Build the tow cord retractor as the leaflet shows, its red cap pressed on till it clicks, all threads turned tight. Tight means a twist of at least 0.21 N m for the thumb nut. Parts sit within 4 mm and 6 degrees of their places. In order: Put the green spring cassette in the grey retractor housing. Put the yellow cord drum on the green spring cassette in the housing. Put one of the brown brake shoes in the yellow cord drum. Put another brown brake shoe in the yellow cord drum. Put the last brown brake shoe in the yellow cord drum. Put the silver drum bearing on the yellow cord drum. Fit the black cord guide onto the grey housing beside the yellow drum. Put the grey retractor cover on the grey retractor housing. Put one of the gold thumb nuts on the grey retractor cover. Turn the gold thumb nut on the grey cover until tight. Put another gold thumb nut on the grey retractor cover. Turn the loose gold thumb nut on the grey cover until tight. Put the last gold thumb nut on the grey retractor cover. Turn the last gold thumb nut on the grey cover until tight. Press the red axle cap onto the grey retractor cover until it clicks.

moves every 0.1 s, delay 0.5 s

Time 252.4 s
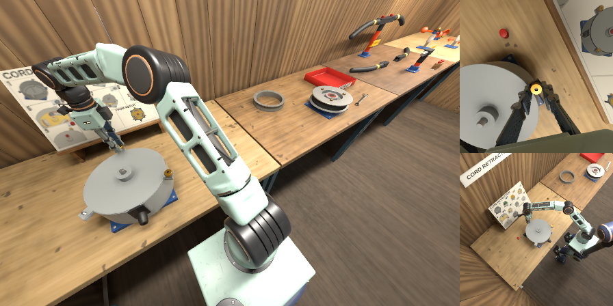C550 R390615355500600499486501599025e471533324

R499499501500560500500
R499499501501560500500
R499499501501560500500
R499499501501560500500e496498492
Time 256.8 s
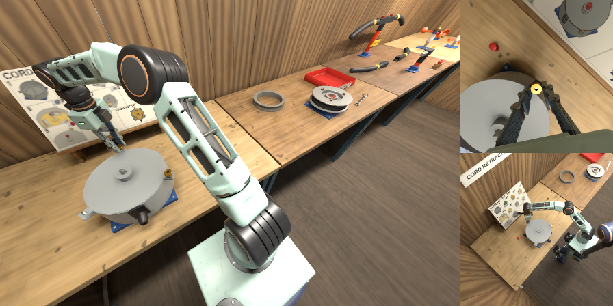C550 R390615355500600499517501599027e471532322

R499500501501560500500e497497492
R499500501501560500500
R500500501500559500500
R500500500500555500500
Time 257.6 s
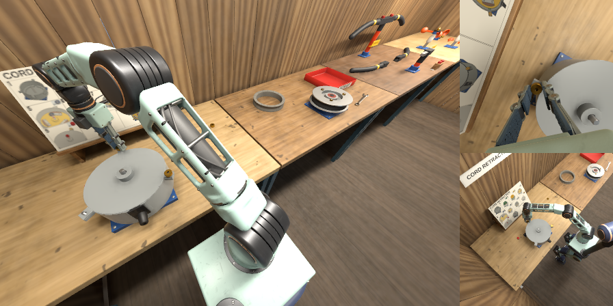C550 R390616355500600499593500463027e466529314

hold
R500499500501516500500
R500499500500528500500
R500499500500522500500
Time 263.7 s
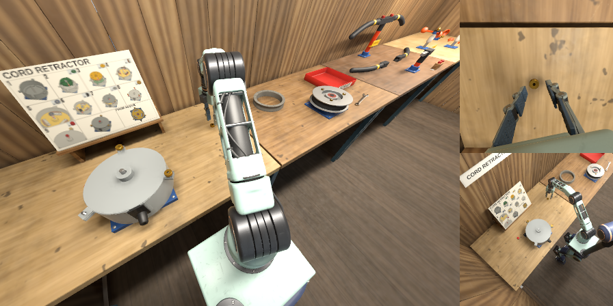C550 R478638427500600501573500432049e501541346

hold
hold
R500500500
R500500500500500500466
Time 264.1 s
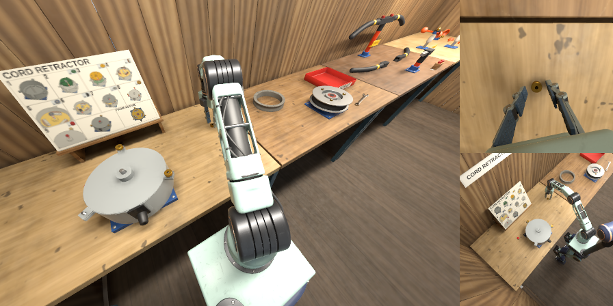C550 R477645429500600500573499432049e500545349

hold
hold
hold
hold
hold
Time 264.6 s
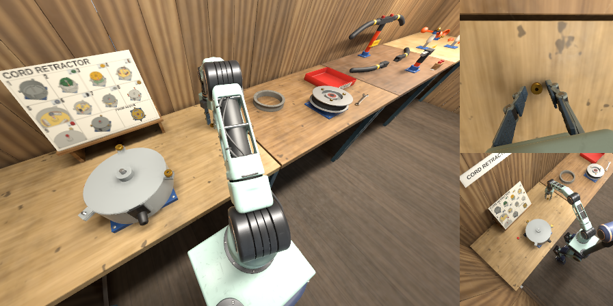C550 R477647429500600500573500432049e500546349

hold
hold
hold
hold
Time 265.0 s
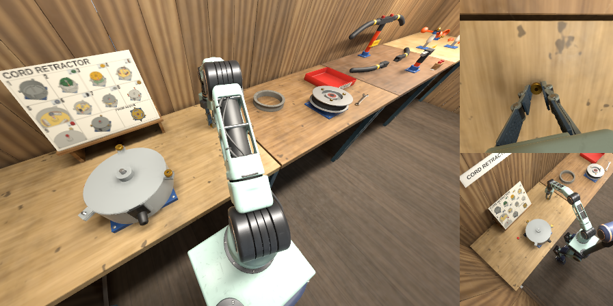C550 R477647429500600500573500432025e500546349

R500485500
R497470498500498500500e505487494
R486461492500491500500e501483490
R473464485500482500500
R459473478500474500500
R454483474500469500500
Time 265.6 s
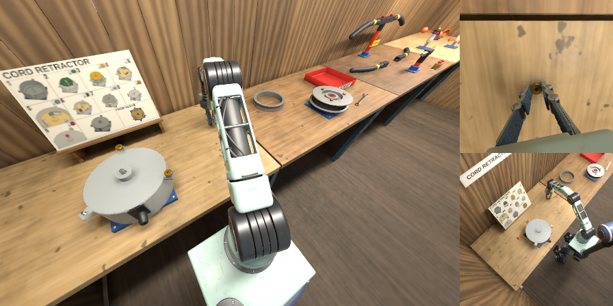C550 R477647429500600500573500432025e500546349

R451488470499466500500
R452488469499466500500
R453487466500466500500
R455488464500465500500
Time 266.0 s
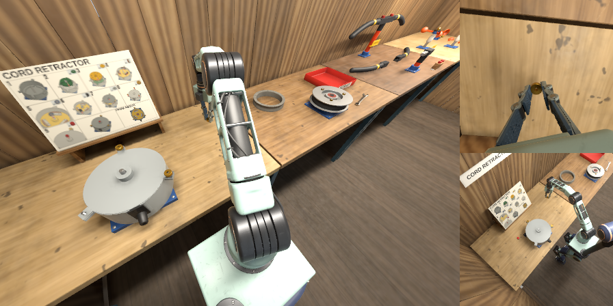C550 R471633425500600500582500443025e500539345

R456488463499465500500
R457488462499465500500
R459488459499464500500
R461488457499464500500
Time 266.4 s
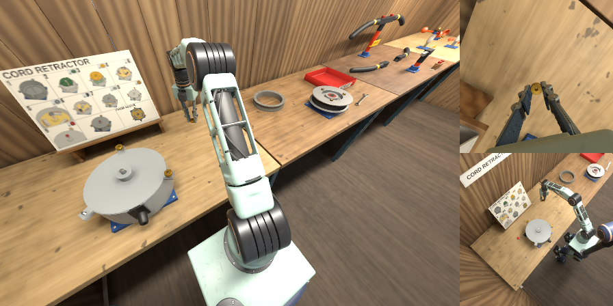C550 R451626413500600500599500488025e494534339

R463488456500464500500
R465489454500464500500e495492488
R468488453499464500500
R470488452499463500500
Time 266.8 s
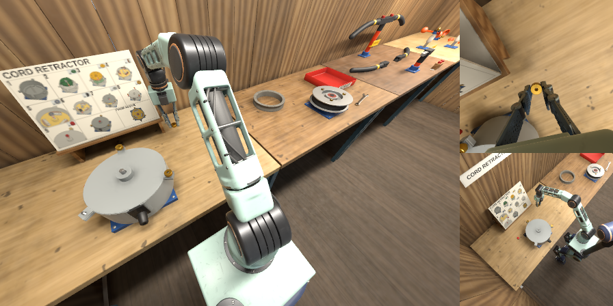C550 R432621396500600500592500540025e488529332

R472489450499462500500
R474489449499462501500
R477489449499463500500
R479489449500464500500
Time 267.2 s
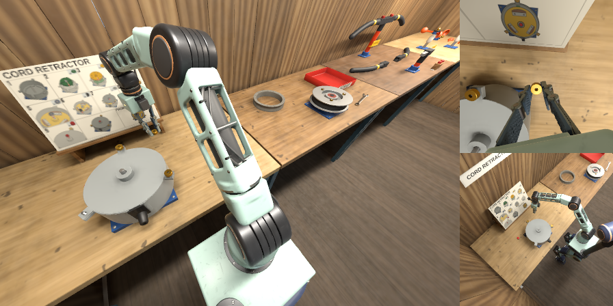C550 R416616377500600500557499582025e485525326

R481490447500463500500
R484490448500463500500
R487490448499463500500
R489490448499463500500
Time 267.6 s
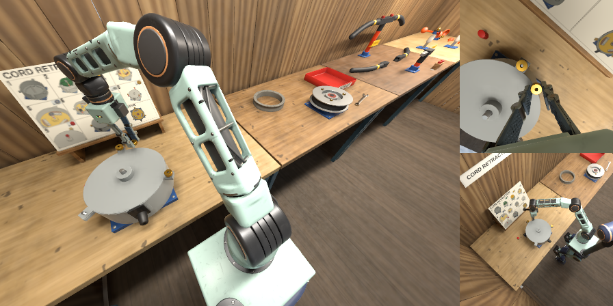C550 R404611355500600500504500600025e483522320

R492491448499463500500e497497493
R494491447500463500500e497498493
R496491447500463500500
R497492448500464500500
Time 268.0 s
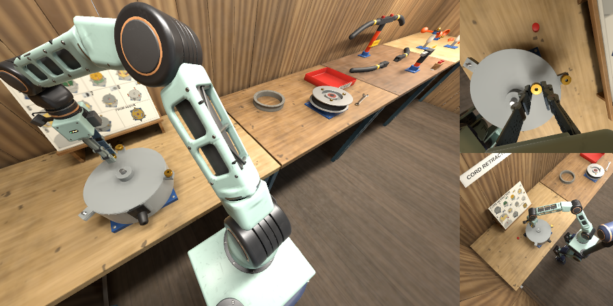C550 R396606332500600500450500587025e481519314

R499498454499468500500
R500504464499475499500
R500507481499486500500
R499506493
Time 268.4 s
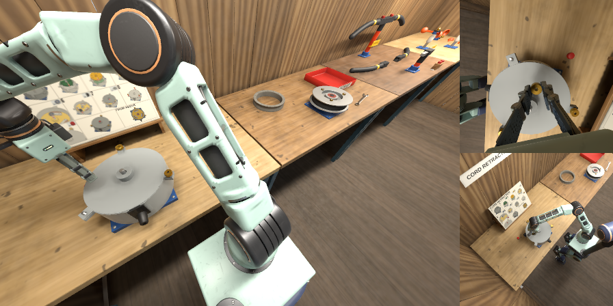C550 R392602309500600500411500546025e479517310

R500505500
R500505501
R500504501
R500503500
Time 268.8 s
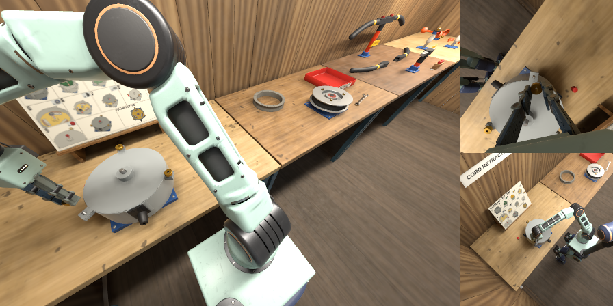C550 R392601290500600500400500501025e477517307

R500502500
R500502500
hold
R500501500501500499500
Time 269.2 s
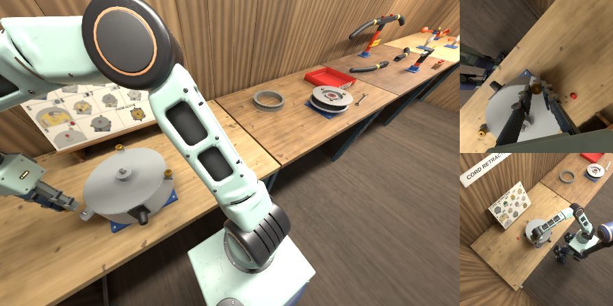C550 R392604288500600499400499497025e477517307

hold
R500500500500500500500
hold
hold
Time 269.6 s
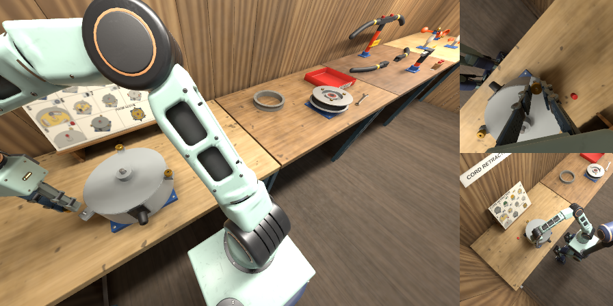C550 R392605288500600499400500497025e477518308

R501509500
R503518500
R504518500
R502512500500500501500
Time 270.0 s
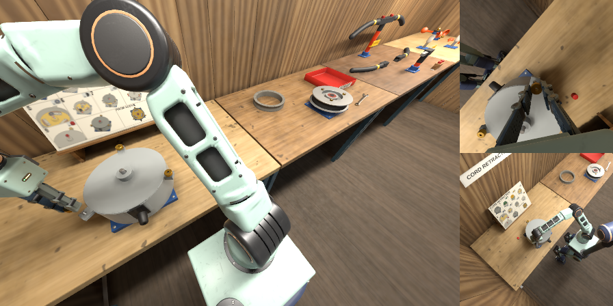C550 R392605288500600500400500497025e476518307

R501508500
R500506500
R500505500
R500505501
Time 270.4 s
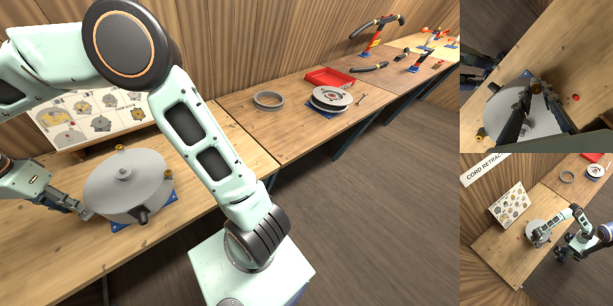C550 R392609288500600500400500497025e476518308

R500503501
hold
hold
R501503501500523500500
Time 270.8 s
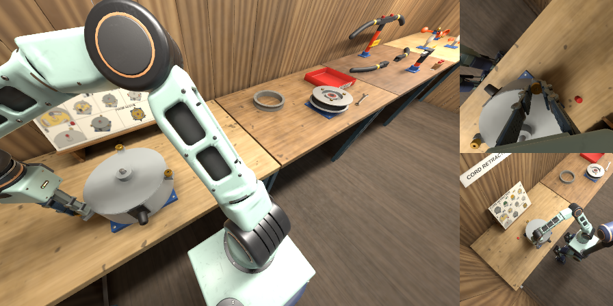C550 R393613288499600500400499497025e476519309

R501503501499546500500
R500503501500555500500
R500503501500556500500
R500503501500556500500
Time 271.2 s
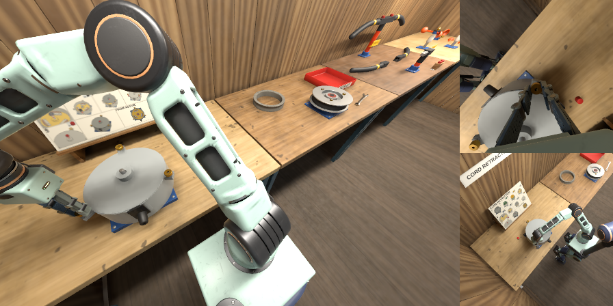C550 R393614288499600500400499497025e475519309

R500503501500556500500e500495488
R500503501500556500500
R500503501500555500500
R500503501499556500500
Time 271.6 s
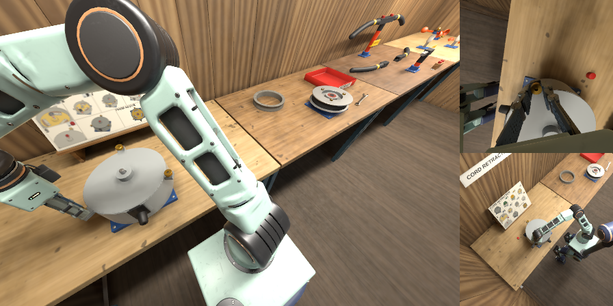C550 R393614288500600499418500557025e475516304

R500503501499557500500
R500503501500557500500
R500503501500556500500
R500502501500556500500
